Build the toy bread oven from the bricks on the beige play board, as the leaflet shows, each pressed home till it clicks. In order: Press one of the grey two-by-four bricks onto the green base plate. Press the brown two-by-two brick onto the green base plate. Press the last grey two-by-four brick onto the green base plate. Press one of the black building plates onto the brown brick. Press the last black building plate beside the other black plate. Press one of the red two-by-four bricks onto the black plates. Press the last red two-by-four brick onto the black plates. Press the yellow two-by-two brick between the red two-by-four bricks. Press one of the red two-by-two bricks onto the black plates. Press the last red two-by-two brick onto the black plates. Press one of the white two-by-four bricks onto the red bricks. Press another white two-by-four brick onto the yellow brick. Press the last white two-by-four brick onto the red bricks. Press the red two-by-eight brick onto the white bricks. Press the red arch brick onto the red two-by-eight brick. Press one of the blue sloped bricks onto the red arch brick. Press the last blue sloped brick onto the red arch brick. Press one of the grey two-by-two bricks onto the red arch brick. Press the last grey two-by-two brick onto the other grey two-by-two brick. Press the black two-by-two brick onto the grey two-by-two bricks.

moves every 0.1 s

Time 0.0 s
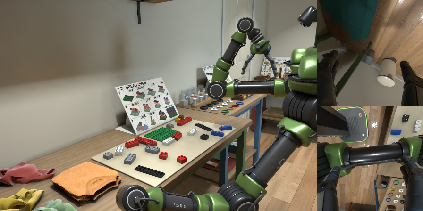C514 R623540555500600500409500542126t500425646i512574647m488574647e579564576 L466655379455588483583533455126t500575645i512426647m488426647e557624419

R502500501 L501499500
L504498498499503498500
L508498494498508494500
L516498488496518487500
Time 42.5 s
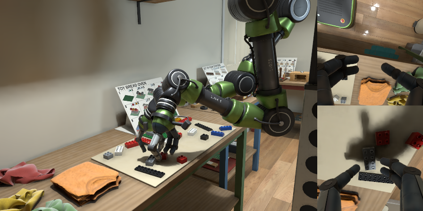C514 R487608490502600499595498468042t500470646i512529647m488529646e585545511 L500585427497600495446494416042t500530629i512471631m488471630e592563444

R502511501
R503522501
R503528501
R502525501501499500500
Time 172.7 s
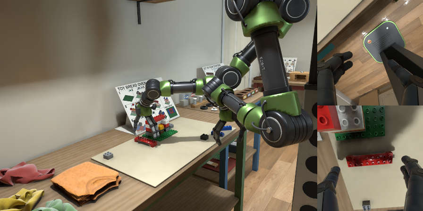C514 R479608541501600499576499436126t500425645i512574646m488574646e578541529 L570602491499600500599501514075t500546646i512455647m488455647e584558409

R502501500
hold
hold
hold
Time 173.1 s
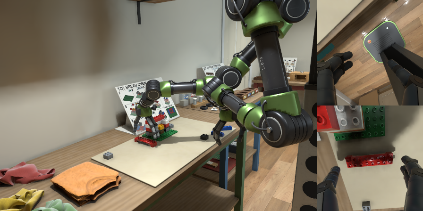C514 R479609541501600499576499436126t500425645i512574646m488574646e578542529 L570602491499600500599501514075t500546646i512455647m488455647e584558409

R500511500
R500522499
R500528499
R500525499500500500500
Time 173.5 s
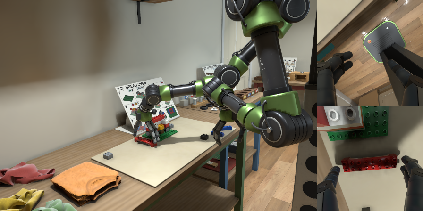C514 R479615541501600499576499436126t500425645i512574646m488574646e576540529 L570602491499600500599501514075t500546646i512455647m488455647e584558409

R501516500
hold
hold
hold
hold
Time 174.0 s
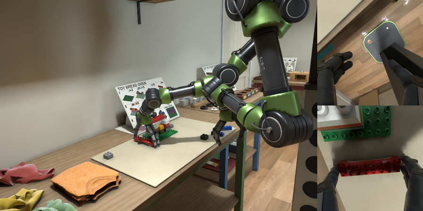C514 R479618541501600499576499436126t500424645i512574646m488574646e575538529 L570602491499600500599501514075t500546646i512455647m488455647e584558408

Rt500506500i500494500m500494500
hold
Rt500506500i500495500m500495500
Rt500506503i500497502m500497502
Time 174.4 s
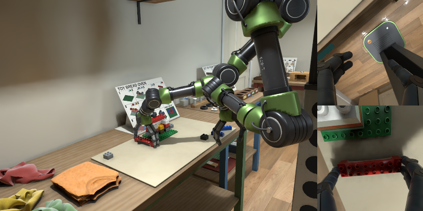C514 R479619541501600499576499436126t500428644i512571646m488570646e575539529 L570602491499600500599501514075t500546646i512455647m488455647e584558409

Rt500516505i500488504m500488504
Rt500527506i500479505m500479505
R501495500t500529505i500476505m500476505
R501488500500501502500t500529504i500476504m500476504
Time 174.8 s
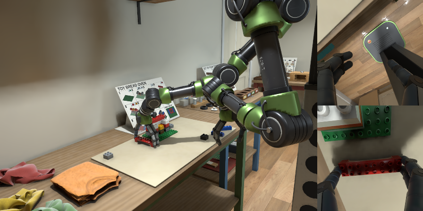C514 R479618541501600499576499435123t500430646i512570647m488570647e575539529 L570602491499600500599501514075t500546646i512455647m488455647e584558408

R502472501499505506500
R505453503499512512500i500475504
R508441506497522518500
R510440508494533522500
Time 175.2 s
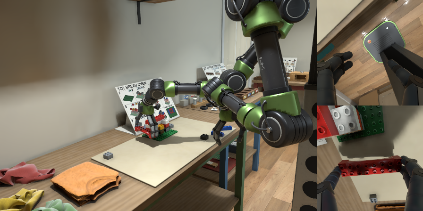C514 R479603542486599499565508424122t500430646i512570647m488570647e583546529 L570602491499600500599501514075t500546646i512455647m488455647e584558408

R511447509490541523500
R510456510487545523500
R509464511484547521500
R509470512481547519500
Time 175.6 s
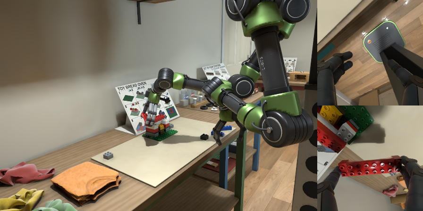C514 R482589544460592499517506402122t500430646i512570647m488570647e592552528 L570602491499600500599501514075t500546646i512455647m488455647e584558409

R509474512478546517500
R510477513475546516500
R510480512473545515500
R510482512472543514500
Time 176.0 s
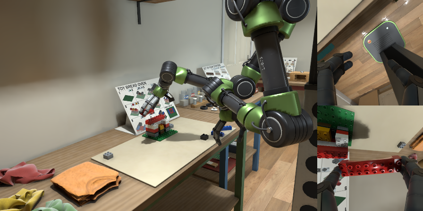C514 R484582548444583500472481406122t500430646i512570647m488570647e594553530 L570602491499600500599501514075t500546646i512455647m488455647e584558409

R510485512470542513500
R510486512469542512500
R509488512468542510500
R509489512467542509500
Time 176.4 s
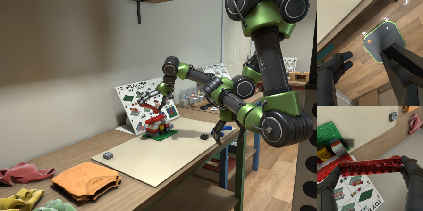C514 R487577552432573504439447441122t500430646i512570647m488570647e596554532 L570602491499600500599501514075t500546646i512455647m488455647e584558409

R509491512467542508500
R510492512467542508500
R510494512467542507500
R509495512467541506500
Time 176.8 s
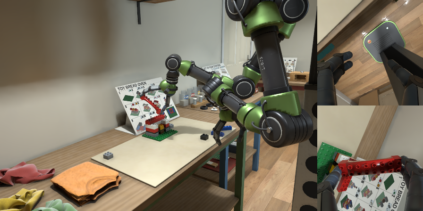C514 R490574556428568513432427506122t500430646i512570647m488570647e597555536 L570602491499600500599501514075t500546646i512455647m488455647e584558409

R509496512466541505500
R509498512465541503500
R509500512464540501500
R508501512464540500500
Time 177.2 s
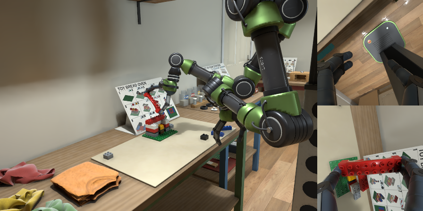C514 R492574560432571519452437562122t500430646i512570647m488570647e599555539 L570602491499600500599501514075t500546646i512455647m488455647e584558409

R508503512464540499500
R508504512464541499500
R508506511465541498500
R508509511466542495500
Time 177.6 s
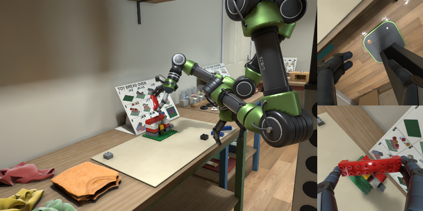C514 R495576564441579519491470595122t500430646i512570647m488570647e602556542 L570602491499600500599501514075t500546646i512455647m488455647e584558409

R507512511468542492500
R507515511470543489500
R506519511474542484500
R505524509477540477500
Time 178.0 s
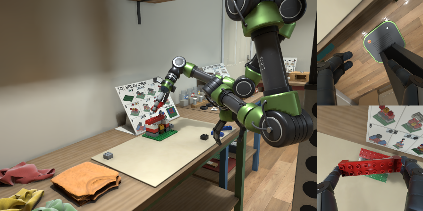C514 R497582568461591514537501593122t500430646i512570647m488570647e603556544 L570602491499600500599501514075t500546646i512455647m488455647e584558409

R503531507481534471500
R501539506485527468500
R500540504490518472500
R501532502494510481500
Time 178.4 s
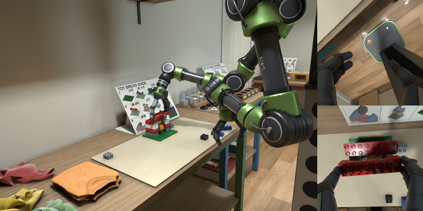C514 R498593569493600504562501579122t500430646i512570647m488570647e592550549 L570602491499600500599501514075t500546646i512455647m488455647e584558409

R502520500
R502510500
R502503500500500499500
hold
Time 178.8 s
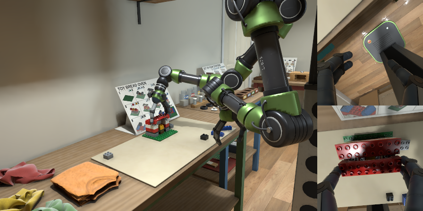C514 R499598569501600501565498576122t500430646i512570647m488570647e589547550 L570602491499600500599501514075t500546646i512455647m488455647e584558408

hold
hold
R499501500500499501500
R498502501500499502500
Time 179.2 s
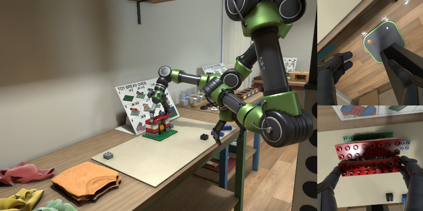C514 R498599570501600501564498577122t500430646i512570647m488570647e589547550 L570602491499600500599501514075t500546646i512455647m488455647e584558408

R498502502
R499501502
R500501501
hold
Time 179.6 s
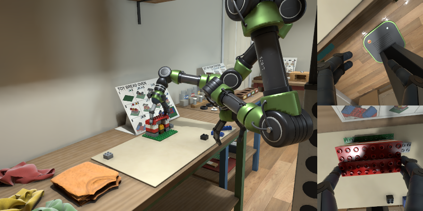C514 R498599570500600501564499577122t500430646i512570647m488570647e589547550 L570602491499600500599501514075t500546646i512455647m488455647e584558408

R501501500
R501502500
R501503500
hold
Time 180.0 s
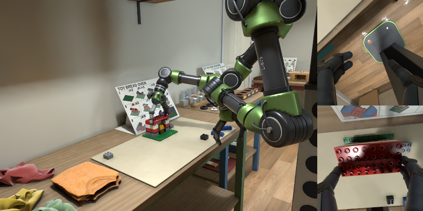C514 R498600570500600501564499577122t500430645i512570647m488570647e589547550 L570602491499600500599501514075t500546646i512455647m488455647e584558408

hold
R501501500
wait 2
R501505500
R501509500
R501511500
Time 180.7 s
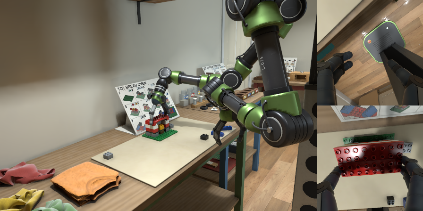C514 R498601570500600501564499577122t500431645i512570646m488570646e589547550 L570602491499600500599501514075t500546646i512455647m488455647e584558409

R501512500
R501511500
R501512500t500529505i500476505m500477505
hold
hold
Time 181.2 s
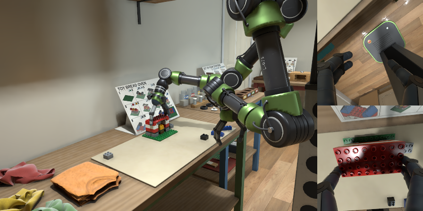C514 R498601570499600502564499577122t500431646i512571646m488571646e589547550 L571602490499600500599501514075t500546646i512455647m488455647e584558409

hold
R502505500t500514503i500488503m500488503
R502500500t500499500i500500501m500500501
R501499500t500499500i500501500m500501500
R501498500t500498500i500502500m500503500
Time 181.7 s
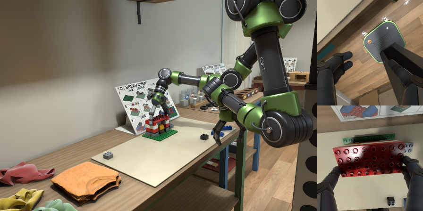C514 R497602570500600501564499577126t500429645i512573646m488573646e589547550 L570602491499600500599501514075t500546646i512455647m488455647e584558409

R501495500t500497500i500502500m500502500
R502492500
R502487499t500498501
R502484500500500501500i500500501
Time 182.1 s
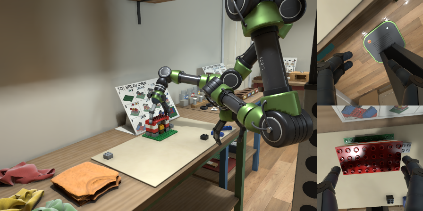C514 R498599570500600501564499577126t500425645i512575646m488575646e589547550 L570602491499600500599501514075t500546646i512455647m488455647e584558408

R503484499501498505500m500499501
R508486499504495511500i500499501
R520490497509486520500
R533493496514476527500
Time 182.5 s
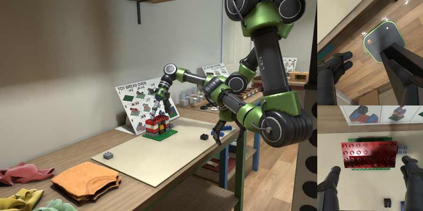C514 R500595570485599507556502583126t500425646i512575647m488574647e595551548 L570602491499600500599501514075t500546646i512455647m488455647e584558408

R545496494518466527500
R553497494521460523500
R557499493525457517500
R558500493527456512500
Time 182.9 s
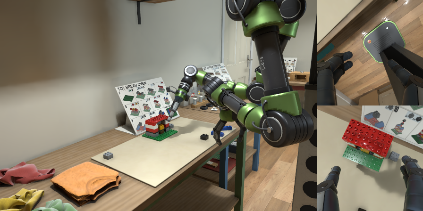C514 R517594567455588518516488598126t500425646i512575647m488574647e618562540 L570602491499600500599501514075t500546646i512455647m488455647e584558409

R559501493529456508500
R560501493531456504500
R562502493532457501500
R562502493533458499500
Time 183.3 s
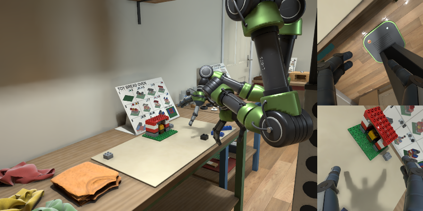C514 R533594565443579522475458587126t500425646i512575647m488574647e635565532 L570602491499600500599501514075t500546646i512455647m488455647e584558409

R562502493534459495500
R561502493535460492500
R561502493535461489500
R561503493535461487500
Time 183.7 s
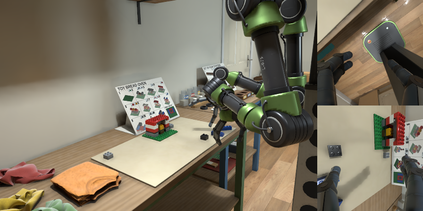C514 R556594562438575524435434539126t500425646i512575647m488574647e653565524 L570602491499600500599501514075t500546646i512455647m488455647e584558409

R560503493534461485500
R560503494533461484500 L501500502
R560502494532461482500 L503498510
R560503494530460481500 L505496522
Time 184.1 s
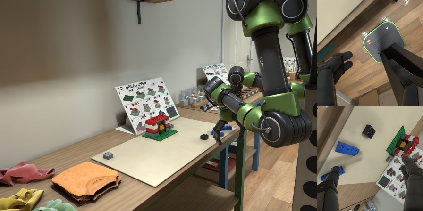C514 R575595558442578524418445481126t500425646i512575647m488574647e672560520 L571601492499600500599501514075t500546646i512455647m488455647e583558409

R559503495527458480500 L508496542
R559504496523457480500 L511497560
R558504496520456479500 L513499573
R558505496517455478500 L515500578
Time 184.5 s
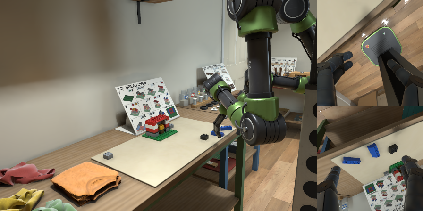C514 R595597556451585518431475432126t500425646i512575647m488574647e693550520 L575601512499600499599502514075t500546646i512455647m488455647e574563424

R556505495514454477500 L516501579
R555506495511455475500 L516502579
R549507495506458471500 L516503578
R542508496502462467500 L515505578
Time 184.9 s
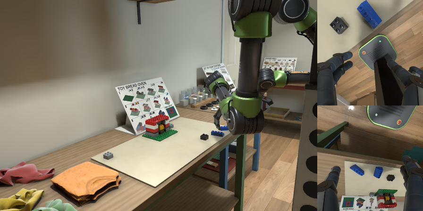C514 R611599554469595508465497406126t500425646i512575647m488574647e707538517 L581602535499600499599502514075t500546646i512455647m488455647e570565449

R531509497499470469500 L514506578
R521508498498479475500 L514508578
R512506499498488484500 L514510577
L514513574
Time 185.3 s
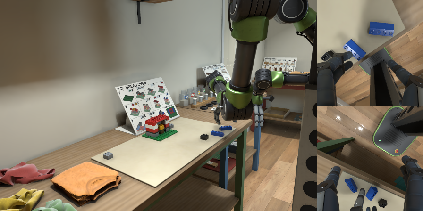C514 R620602553497600501493501400126t500425646i512575647m488574647e703540512 L587604560499600499599501514075t500546646i512455647m488455647e570561473

L511514560
L507515542
L503511522
L501506509
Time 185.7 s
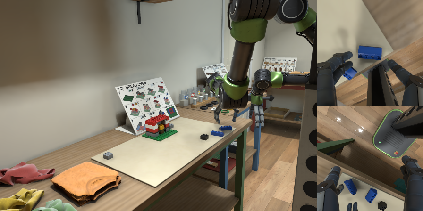C514 R621602553500600500494500400126t500425646i512575647m488574647e703540512 L591609578499600499599501514075t500546646i512455647m488455647e571554489

hold
hold
hold
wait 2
R500500498
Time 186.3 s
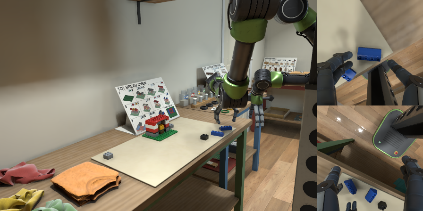C514 R621602553500600500494500400126t500425646i512575647m488574647e703540512 L591610578499600500599501514075t500546646i512455647m488455647e572554489

R499500497 L498500498
hold
hold
hold
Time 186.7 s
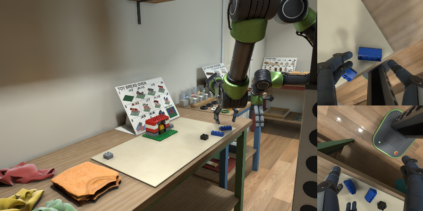C514 R621602552500600500494500400126t500425646i512575647m488574647e703541513 L590610578499600500599501514075t500546646i512455647m488455647e571554489

L499511499
L499522499
L499527499
L499524499
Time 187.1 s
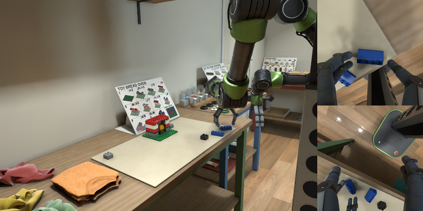C514 R621602552500600500494500400126t500425646i512575647m488574647e703541513 L590614578499600499599501514075t500546646i512455647m488455647e571554490

L500516499
L500508499
hold
hold
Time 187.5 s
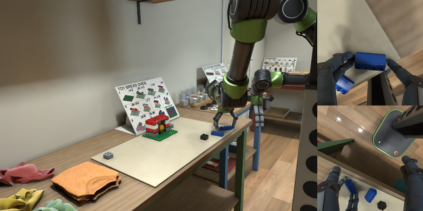C514 R621602552500600500494500400126t500425646i512575647m488574647e703541513 L590619578499600500599501514075t500546646i512455647m488455647e571554490

hold
Lt500495500i500505500m500505500
hold
Lt500495500i500505500
Lt500495500i500505500m500505500
Lt500495500i500505500m500505500
Lt500495500i500505500m500505500
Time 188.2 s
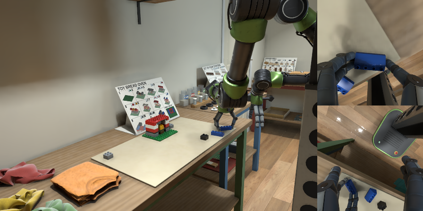C514 R621602552500600500494500400126t500425646i512575647m488574647e703541513 L590619578499600500599501514062t500540646i512461647m488461647e571554490

Lt500499500i500501500m500501500
Lt500493499i500505499m500505499
Lt500487498i500510499m500510499
Lt500482496i500513498m500513498
L500496499502500500500
L500488498506501500500t500483497i500514498m500514498
L495479496515505501500i500515498m500515498
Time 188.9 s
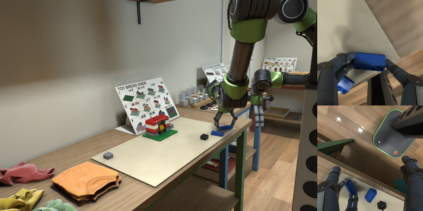C514 R621602552500600500494500400126t500425646i512575647m488574647e703541513 L590619578499600501599501514058t500537645i512462647m488462647e571554488

L488470494527513503500
L479466491533523507500
L470466489532533513500
L463469489527539519500
